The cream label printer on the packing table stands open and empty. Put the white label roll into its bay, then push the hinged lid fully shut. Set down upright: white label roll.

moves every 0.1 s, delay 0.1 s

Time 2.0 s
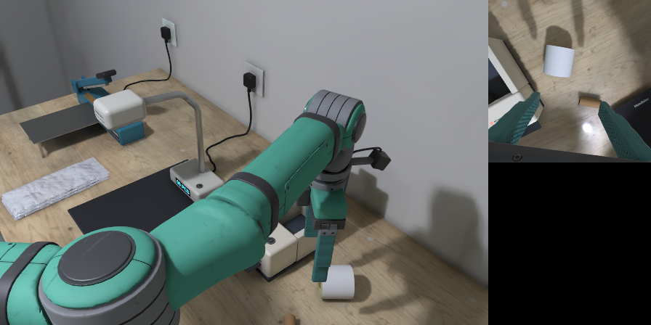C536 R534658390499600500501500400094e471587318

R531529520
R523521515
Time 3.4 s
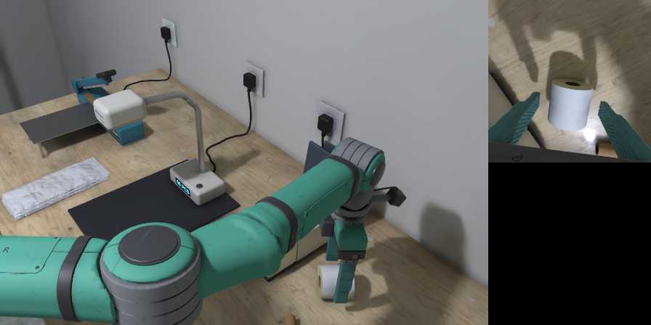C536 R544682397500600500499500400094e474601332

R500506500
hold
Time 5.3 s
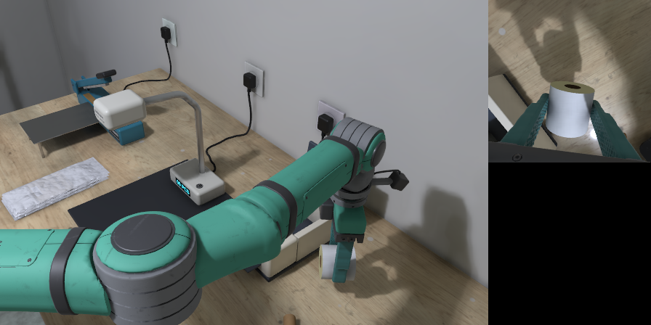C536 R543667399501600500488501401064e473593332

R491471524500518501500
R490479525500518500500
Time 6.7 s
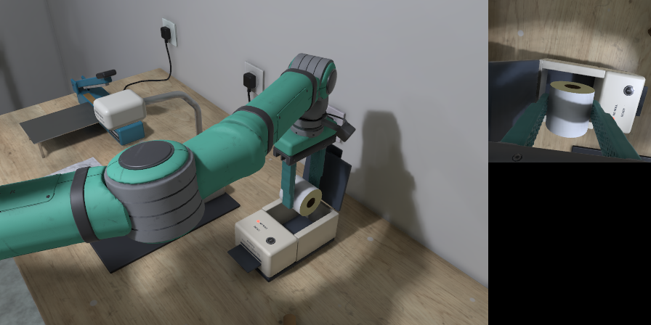C536 R529660435500600501421501438064e472588356

R500499500500500500500
hold
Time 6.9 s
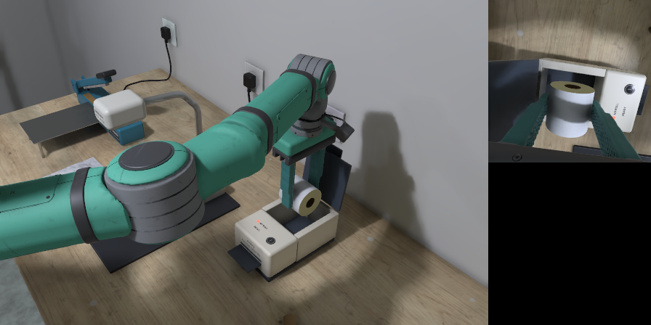C536 R529660435501600501421501439064e472589355

R500501500
R500508499
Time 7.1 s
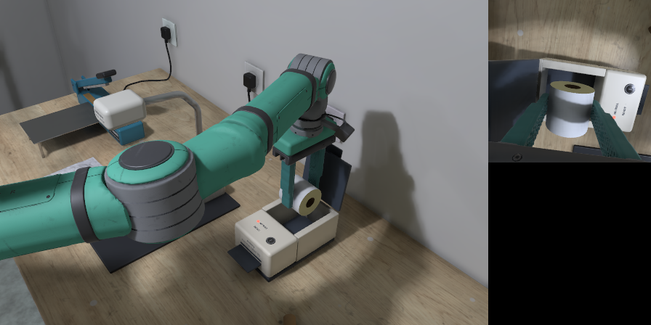C536 R529660435500600501421501439064e472589356

R500518499
R501528499
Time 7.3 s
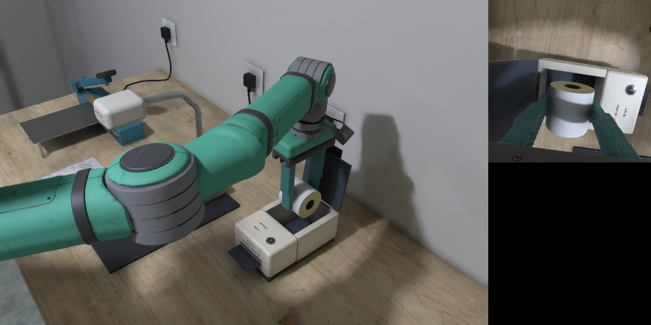C536 R529663434500600501421501439064e472589355

R501533500499501500500
R500533500
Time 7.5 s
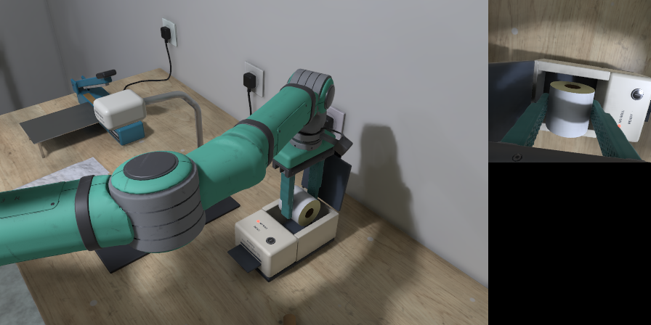C536 R529669434500600500421500439064e473592355

R500528500500500500500
R500521500
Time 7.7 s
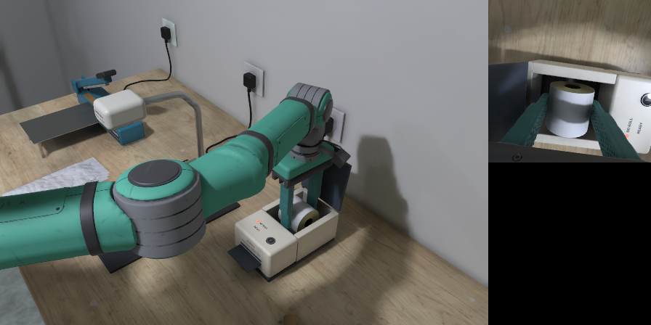C536 R529676434500600500421500439064e473596356

R500515500500500500510
R500508500500500500507
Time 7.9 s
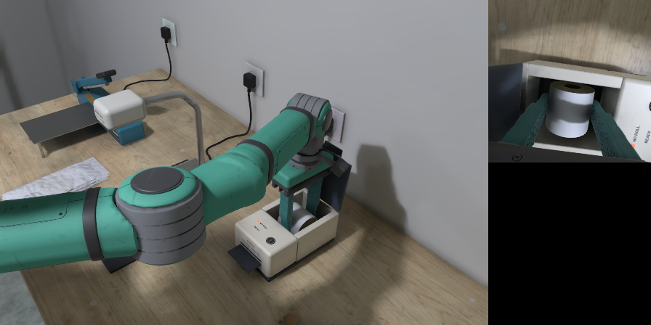C536 R529680434500600500421500439064e473599356

hold
hold
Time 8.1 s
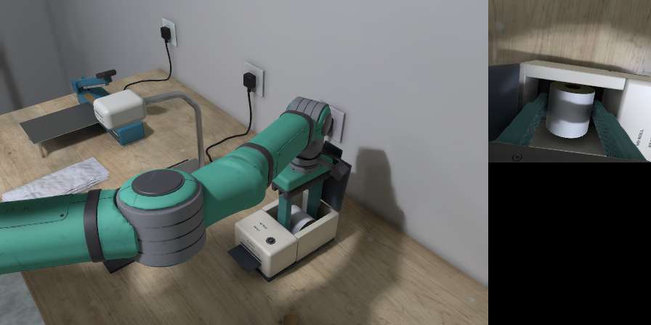C536 R529682434500600500421500439071e473600357

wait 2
R500489500
R500476500
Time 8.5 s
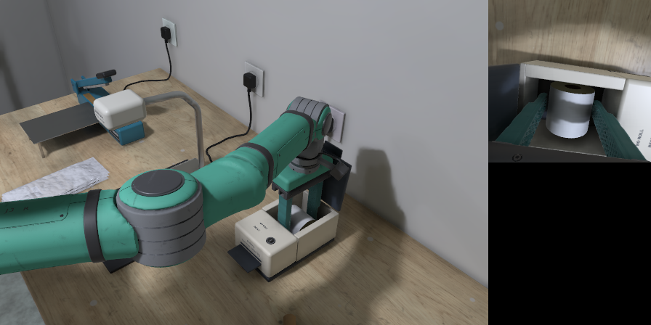C536 R529680434500600500421500439071e473599356

R500462500
R500454501500500500460
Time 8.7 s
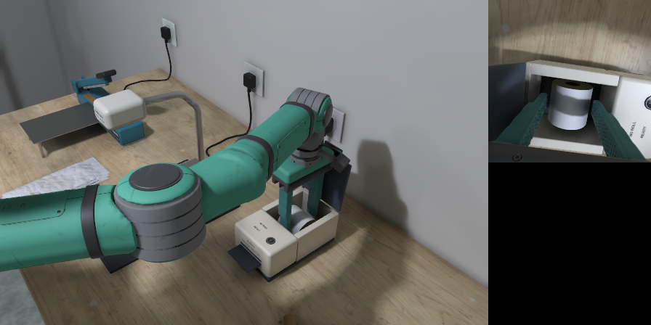C536 R529673434500600500421500439071e473595356

R503448503502500498460
R507446505504500495460
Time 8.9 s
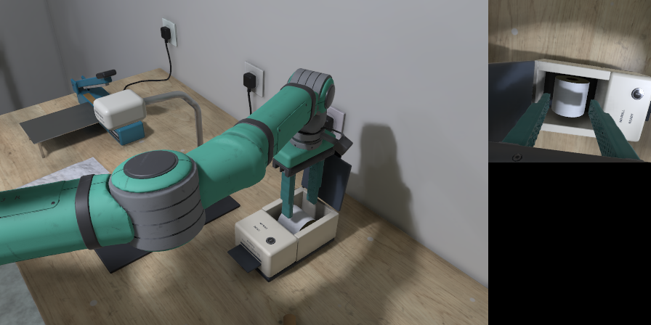C536 R529665435501600500421501439047e473592356

R509444506505500493467
R510445508505500493500
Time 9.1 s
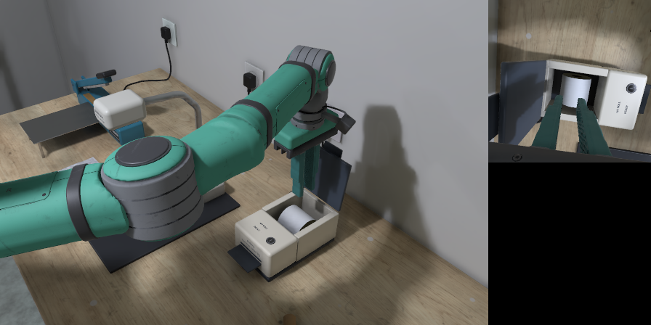C536 R532650436507600505421508439000e472583353

R514446512506500493500
R519451516506500492500
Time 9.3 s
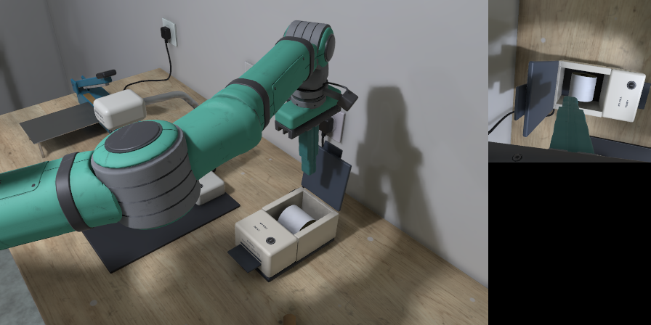C536 R534641438510599508421513440000e471580353

R529466524506500492500
R538484530506500492500
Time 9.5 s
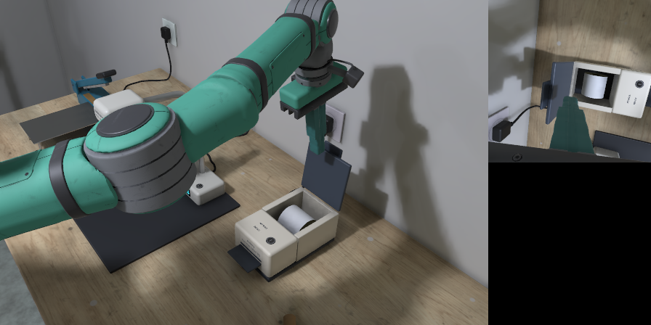C536 R540630443517598513423522441000e469574358

R538504529505500494500
R531517523503500495500
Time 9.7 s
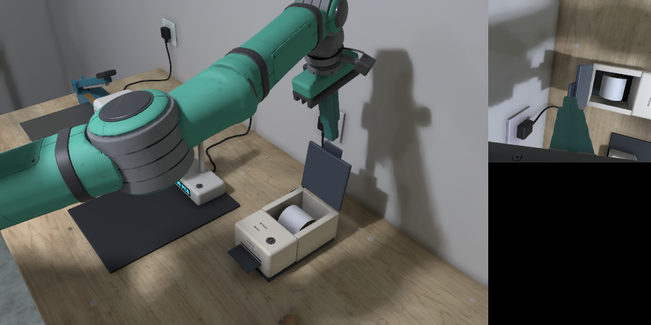C536 R548629449521596517424527441000e468577367

R518527513
R503529501
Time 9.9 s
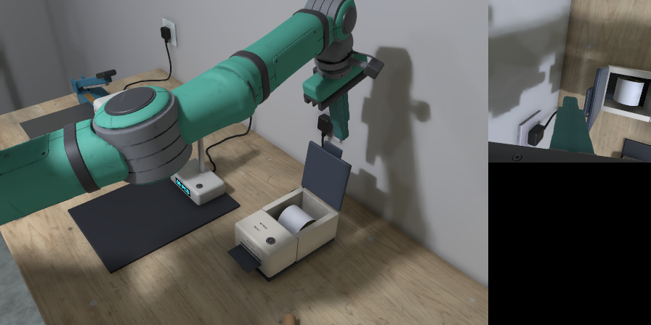C536 R552635453523596518424529442000e467580373

R491517490499500500500
R481503485498500503500
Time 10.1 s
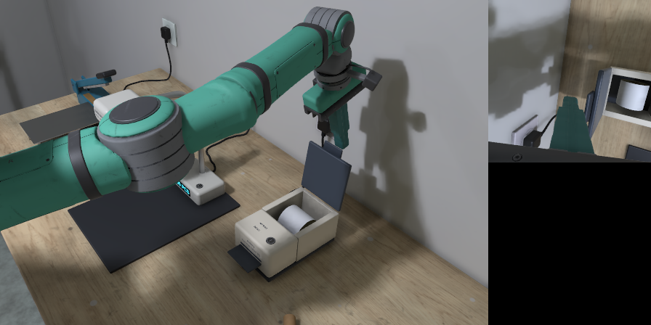C536 R552639452524596518424530442000e468582371

R474496480497500505500
R469499476496500506500
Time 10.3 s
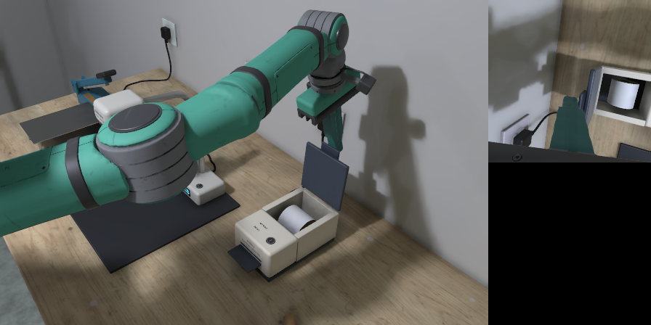C536 R547638448521596516424527441000e469581365

R466505473495500507500
R464512473494500508500
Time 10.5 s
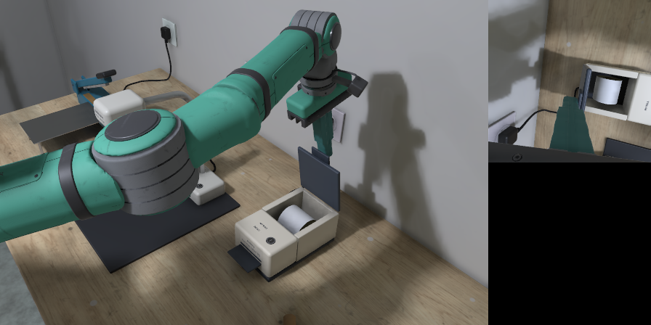C536 R538639442517598512422520440000e471578354

R465519473494500508500
R468525475495500508500
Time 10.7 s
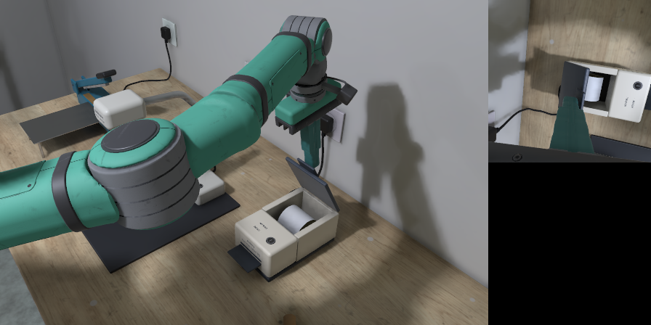C536 R533642437513599509422515440000e471578351

R472531478495500508500
R475534482495500507500
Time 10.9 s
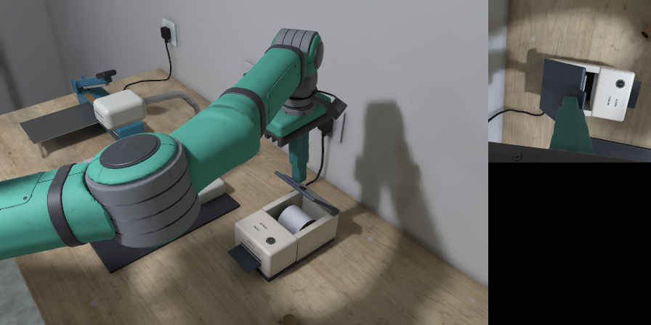C536 R525649431506600504421508439000e472581344

R481534486496500506500
R487532489497500504500
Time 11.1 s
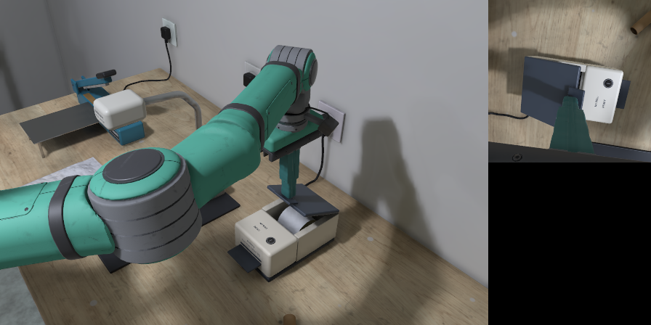C536 R521655428503600502421504439000e472582343

R492527494
R496522497
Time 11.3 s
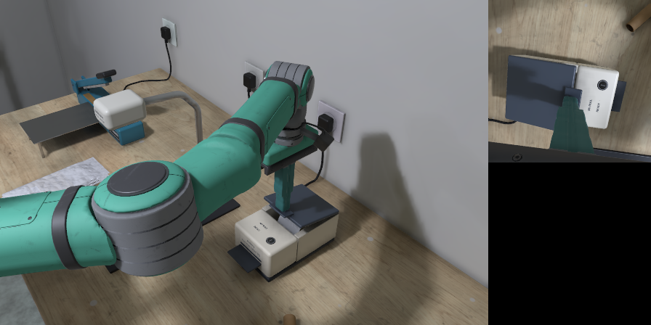C536 R519661426501600500421501439000e473586341

R498517499500500501500
R499514499
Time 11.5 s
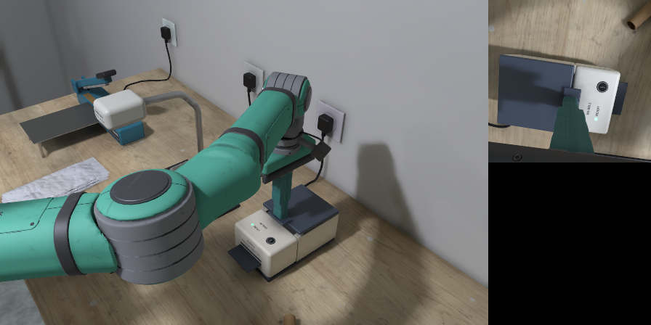C536 R518665426501600500421501439000e473588340

R499515499
hold
hold
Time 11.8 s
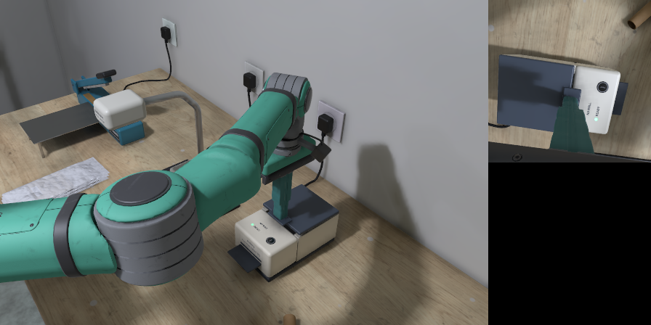C536 R518665426501600500421501439000e473588340

R500517499
R500520499
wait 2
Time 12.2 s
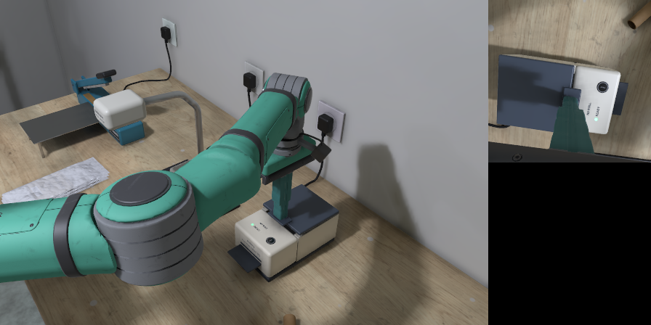C536 R518665426500600500421501439000e473589340

hold
R500508499
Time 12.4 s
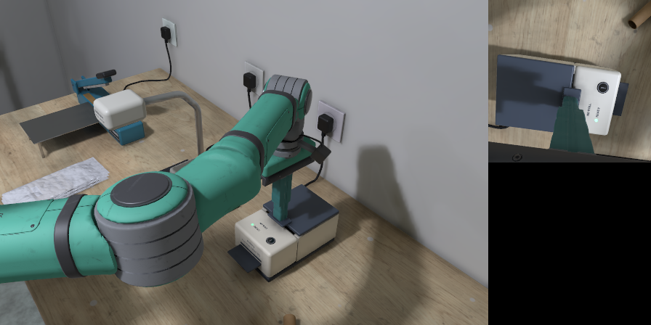C536 R518666426500600500421501439000e473589340

R499497499499500500540
R497480497500500500540
